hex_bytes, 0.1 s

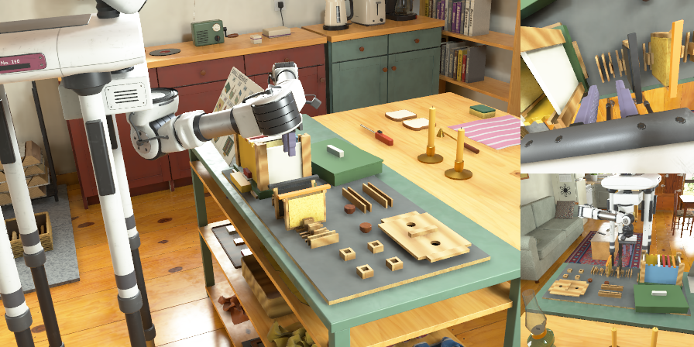R 41 615 1613, 0 100 1, 33 1 -94, 28. Base. Camera 807, -3 39 92, 100 7 0

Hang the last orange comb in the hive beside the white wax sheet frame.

7EA917850800800800BF7800800800
